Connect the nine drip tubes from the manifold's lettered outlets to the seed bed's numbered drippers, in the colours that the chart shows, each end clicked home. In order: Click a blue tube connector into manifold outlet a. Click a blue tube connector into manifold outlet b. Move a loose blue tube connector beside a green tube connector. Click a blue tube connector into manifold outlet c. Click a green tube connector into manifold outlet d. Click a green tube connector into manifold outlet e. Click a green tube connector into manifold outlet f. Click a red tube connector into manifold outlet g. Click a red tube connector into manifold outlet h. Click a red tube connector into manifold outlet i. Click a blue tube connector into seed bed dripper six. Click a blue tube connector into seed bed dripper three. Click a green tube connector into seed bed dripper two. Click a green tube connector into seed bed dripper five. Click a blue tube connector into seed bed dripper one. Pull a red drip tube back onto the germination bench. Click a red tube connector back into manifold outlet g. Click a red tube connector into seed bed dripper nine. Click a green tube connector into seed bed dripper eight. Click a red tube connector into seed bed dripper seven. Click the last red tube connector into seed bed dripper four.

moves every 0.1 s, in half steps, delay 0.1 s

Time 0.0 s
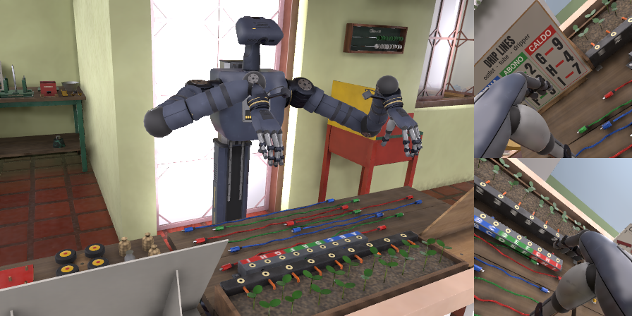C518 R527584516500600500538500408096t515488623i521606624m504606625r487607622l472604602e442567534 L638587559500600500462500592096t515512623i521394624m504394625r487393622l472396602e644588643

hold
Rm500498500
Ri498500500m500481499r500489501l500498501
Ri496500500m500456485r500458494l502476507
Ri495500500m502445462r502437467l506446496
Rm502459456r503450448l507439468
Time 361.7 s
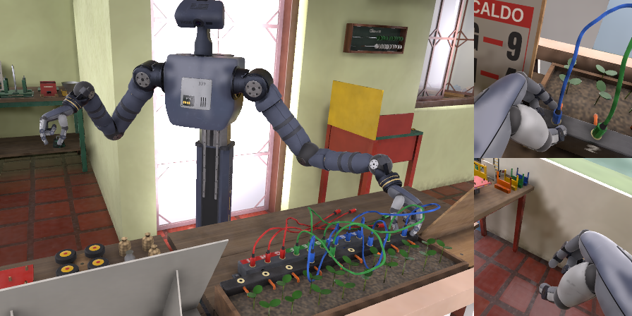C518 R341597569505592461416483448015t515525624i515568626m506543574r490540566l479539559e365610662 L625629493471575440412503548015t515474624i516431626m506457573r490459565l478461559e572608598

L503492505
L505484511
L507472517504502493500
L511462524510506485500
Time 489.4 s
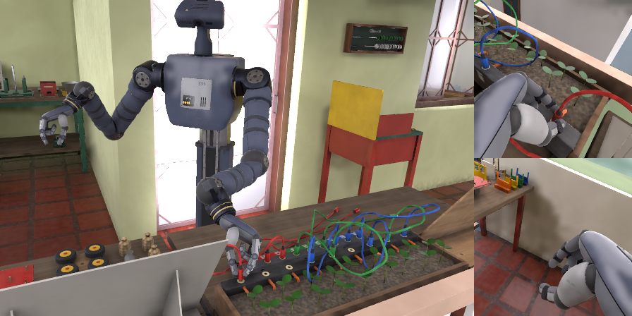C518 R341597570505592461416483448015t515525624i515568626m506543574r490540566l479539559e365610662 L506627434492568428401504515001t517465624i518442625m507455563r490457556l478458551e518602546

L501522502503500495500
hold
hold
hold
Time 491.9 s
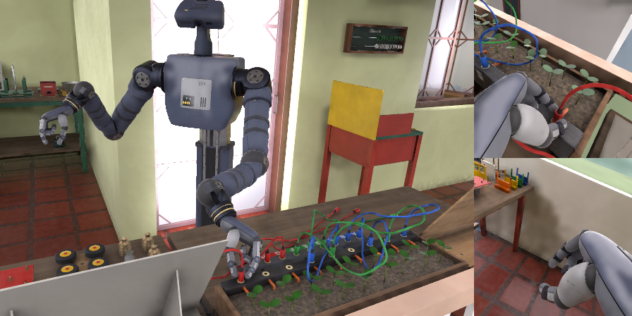C518 R341597570505592461416483448015t515525624i515568626m506543574r490540566l479539559e365610662 L507628434491570429401503515006t519467623i516438624m507455563r490457556l478458551e518602546

L500500500m500501504r500504505l500502504
Lt497502500m500502505r500502505l501502506
Lt498501500m499500503r500500504
Lr500499503l501500504
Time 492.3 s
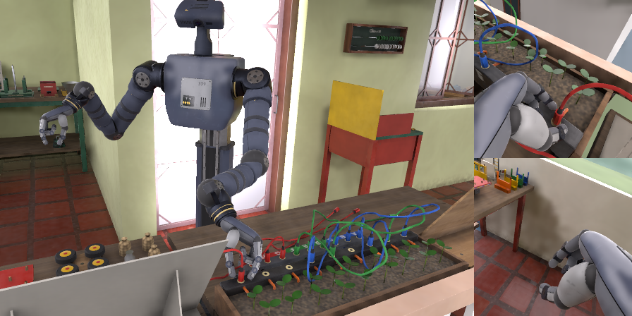C518 R341597569505592461416483448015t515525624i515568626m506543574r490540566l479539559e365610662 L507628434491570429401503515014t516473624i515433625m507456568r490460562l478461556e518602546

Lm500500502r500500502l500500502
Li500499500m500501503r500500502
L499494498503500503500m500500502
L499490498504500507500t500496500i500505500m500499503r500500501
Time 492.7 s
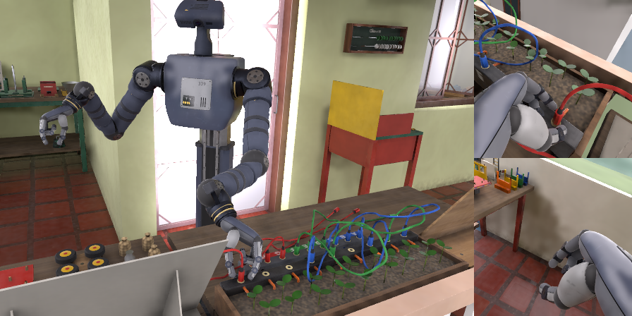C518 R341597569505592461416483448015t515525624i515568626m506543574r490540566l479539559e365610662 L507628434491570429401503515015t515474624i515432625m506457572r490459565l478461559e518602546

L499490498t500495500m500499502
Li500506500
Lt500496500i501506500
Lt500497500i501506500
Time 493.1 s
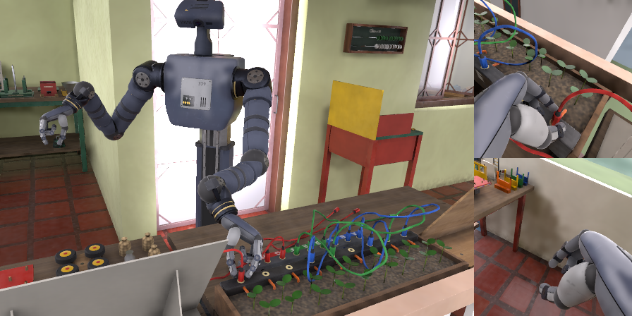C518 R341597569505592461416483448015t515525624i515568626m506543574r490540566l479539559e365610662 L507627434489570430401500515008t515470624i515437626m506456574r490459566l478461559e518601546

Lt500496500i501506500
Lt500496500i500501500
Lt500499500i500504499
Lt500494498i501508497m500500498r500500499l500500499
Lt501490496i502513495m500500497r500500497l501500497
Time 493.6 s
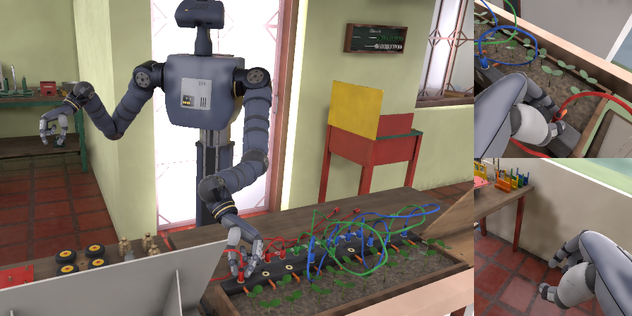C518 R341597569505592461416483448015t515525624i515568626m506543574r490540566l479539559e365610662 L507627434489570430401500515004t515467625i516441626m506456575r490459566l478461559e518601546

Lt501488496i502514495m500500497
Lt501487496m500500497r500500497l501499497
Lm500500497r500500497l501499497
Lm500500497
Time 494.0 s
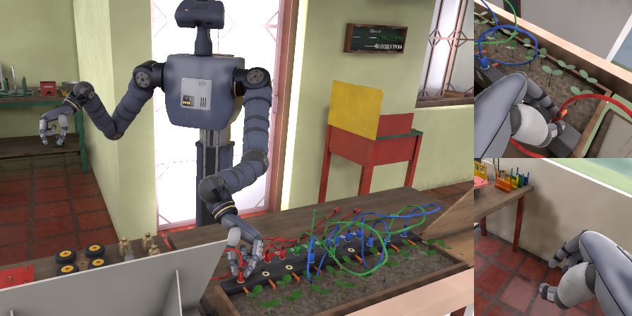C518 R341597569505592461416483448015t515525624i515568626m506543574r490540566l479539559e365610662 L507627434489570430401500515002t515467624i516443625m506456571r490459562l479461556e518601546

Lm500500497r500500497l500500498
Lt502485495i503515494m500500497l500500498
L500502500499500498500t502476491i504523490m500500497r500499497
L502504501501500496500t503474489i505525488m500500497l500499498
L502506501500500494500i504526488m500500497
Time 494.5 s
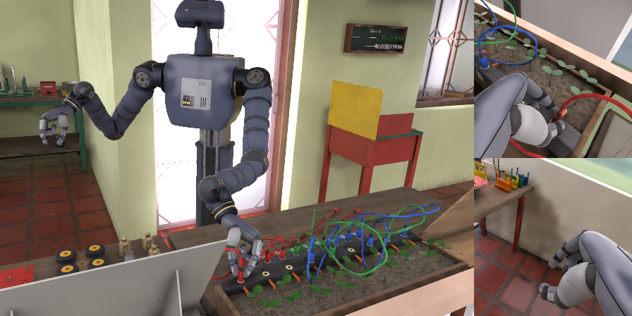C518 R341597569505592461416483448015t515525624i515568626m506543574r490540566l479539559e365610662 L507627434490570430401501515002t515466624i517443625m507456567r490459559l479460553e517601546

L502512501498500494500r499499498
L501518502498500494500m500499498l500499499
L502522501500500494500r499499499
hold
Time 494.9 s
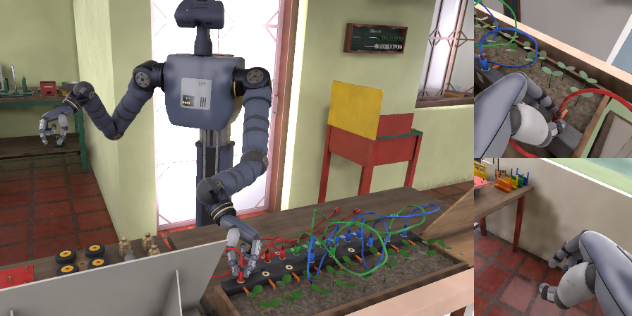C518 R341597570505592461416483448015t515525624i515568626m506543574r490540566l479539559e365610662 L507627434493570429401505515001t517465624i516443626m507455564r490458556l479459551e517602546

hold
hold
Lt500476490i505527487r500499499
L502518499504498499500t500473488i505530484
L500520500503498497500t500471487i506531483
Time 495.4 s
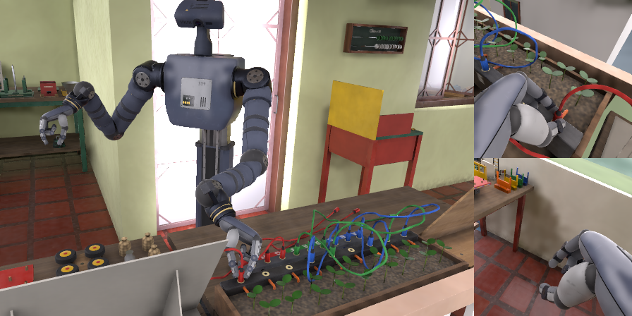C518 R341597570505592461416483448015t515525624i515568626m506543574r490540566l479539559e365610662 L507628434494570428401507515001t517465624i516443626m507455563r490458556l478458551e517602546

L500524500
L502528499503500495500
L502530501
hold
